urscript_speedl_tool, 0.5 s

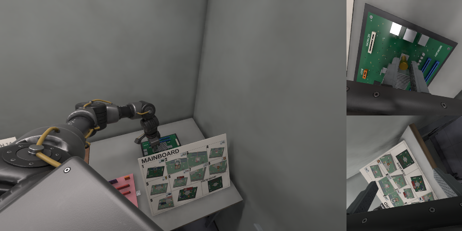R 262 645 74, -6 51 86, -16 84 -51, 110. L -116 758 524, 1 100 0, -46 0 89, 22. Base. Head 34 43. Camera 1624, 0 69 73, 100 0 0

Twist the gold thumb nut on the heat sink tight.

speedl(in_tool([0.000, 0.000, 0.000, 0.00, 0.00, 0.00]), a=5) # right
rq_move(0) # right
speedl(in_tool([0.000, 0.000, -0.002, -0.01, 0.00, -1.92]), a=5) # left
rq_move(202) # left
set_base([0.000, 0.000, 0.000])
set_head([0.00, 0.00])
